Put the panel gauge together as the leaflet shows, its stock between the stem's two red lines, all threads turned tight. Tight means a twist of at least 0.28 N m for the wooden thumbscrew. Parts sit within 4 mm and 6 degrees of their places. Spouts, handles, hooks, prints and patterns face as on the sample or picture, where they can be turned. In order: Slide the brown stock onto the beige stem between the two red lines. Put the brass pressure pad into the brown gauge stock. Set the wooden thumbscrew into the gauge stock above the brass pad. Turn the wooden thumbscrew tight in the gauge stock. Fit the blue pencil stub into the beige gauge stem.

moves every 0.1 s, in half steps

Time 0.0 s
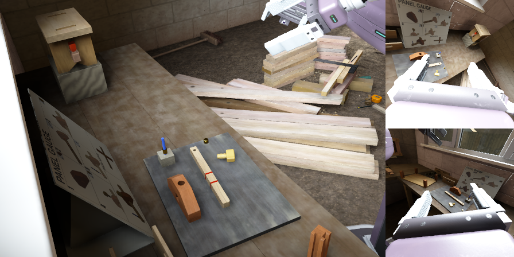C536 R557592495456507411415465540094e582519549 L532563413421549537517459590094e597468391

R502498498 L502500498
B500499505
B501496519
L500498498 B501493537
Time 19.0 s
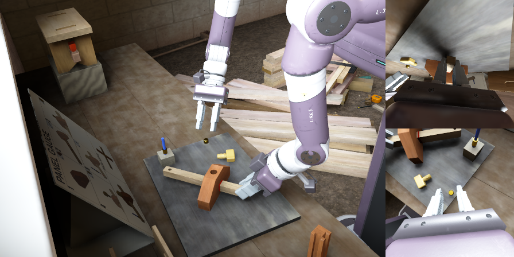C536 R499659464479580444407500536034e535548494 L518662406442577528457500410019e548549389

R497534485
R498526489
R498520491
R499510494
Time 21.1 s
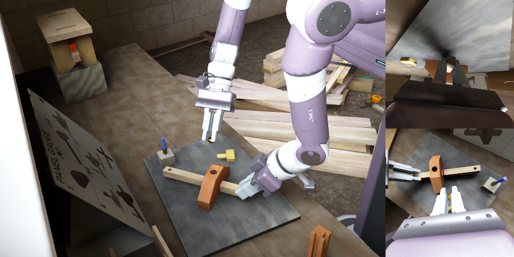C536 R502645433477580445407500538014e542535474 L518662406442577528457500410019e548549389

R514478395
R510494412
R507508434
R503516460
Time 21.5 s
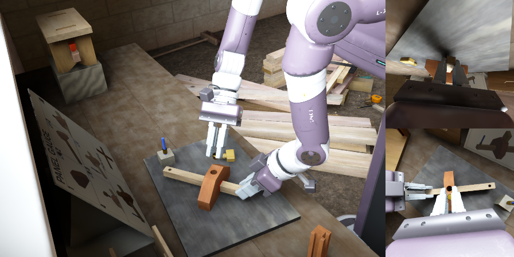C536 R504645416477580445408500538014e545536463 L518662406442577528457500410019e548549389

R501516480
R499508494
R500502500500502502500
hold
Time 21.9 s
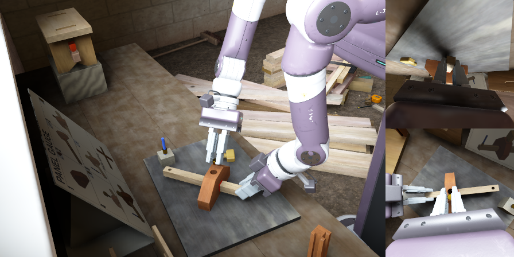C536 R503647414476580445408500539014e545538461 L518662406442577528457500410019e548549389

R502498500
hold
hold
hold
R498502489
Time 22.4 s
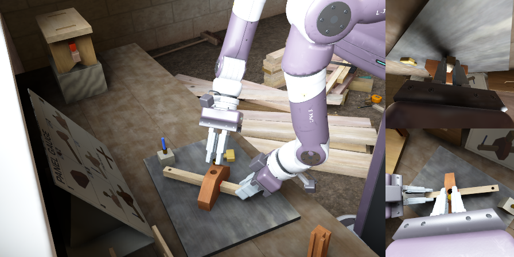C536 R503647414476580445408500539014e545538461 L518662406442577528457500410019e548549389

R494508480
R494512480
R494512488
R497510495
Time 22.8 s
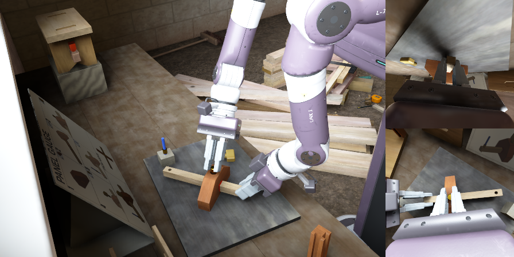C536 R501650411476580445408500539014e544541459 L518662406442577528457500410019e548549389

R500510498500500500512
R504506501
hold
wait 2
L502496500501500502500
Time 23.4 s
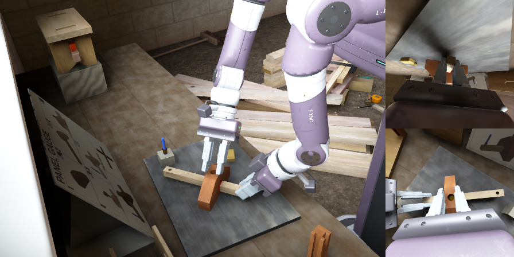C536 R502651411477580445408500539026e543543459 L518662406442577528457500410019e548549389

hold
hold
R505486505
R510474511497506497500
R519472523488528483500
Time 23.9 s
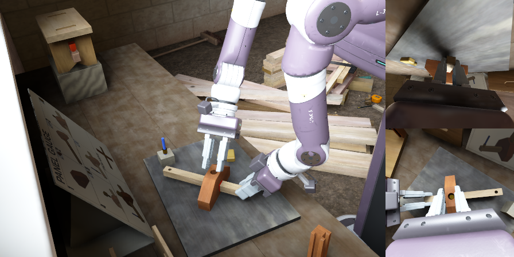C536 R502648412476580445409501540026e544540460 L518662406442576528457500410019e548549389

R533478536479550468500
R539486546475568459500
R540496550473576457536
R541504553477580460500
